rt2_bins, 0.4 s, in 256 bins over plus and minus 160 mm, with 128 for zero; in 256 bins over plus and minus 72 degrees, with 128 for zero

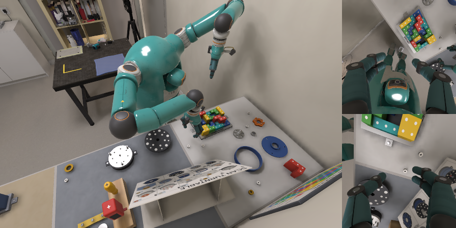R 373 -184 111, 0 1 -100, 99 -15 0, 56, tips 0 -37 146, 12 36 147, -12 36 147. L 328 82 305, 0 0 -100, 35 -94 0, 57, tips 0 37 146, 12 -36 146, -12 -36 147. Base. Camera 569 -608 787, -39 51 -76, 81 59 -2

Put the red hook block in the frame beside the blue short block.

0 128 128 128 128 128 128 141 128 128 128 128 128 128 128 128 128 128 128 128 128 128 128 140 128 128 128 128 128 128 128 128 128 130 139 120
